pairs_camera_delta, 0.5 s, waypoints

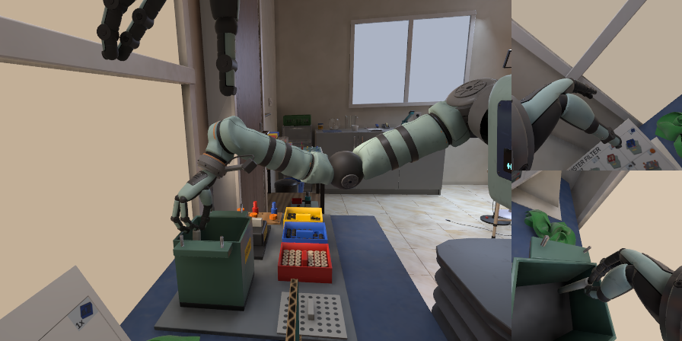R -124 116 634, 3 98 20, -81 14 -57, 11, tips 12 24 104, 18 40 99, 5 54 105. L -70 -88 260, -30 92 26, 94 33 -7, 81, tips 13 10 103, 18 -89 104, 3 -90 105. Base. Camera 413, -4 -98 -22

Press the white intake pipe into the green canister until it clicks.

R: position x=+1 y=+0 z=+2 rotation rx=+0.6 ry=+0.2 rz=-0.6 grip=+16 thumb thumb_x=+0 thumb_y=+0 thumb_z=+0 index index_x=+5 index_y=+33 index_z=+8 middle middle_x=+0 middle_y=-1 middle_z=+0 | L: position x=-3 y=+1 z=+1 rotation rx=-0.1 ry=+0.0 rz=-0.1 | base forward=+0 left=+0 turn_left=+0.0
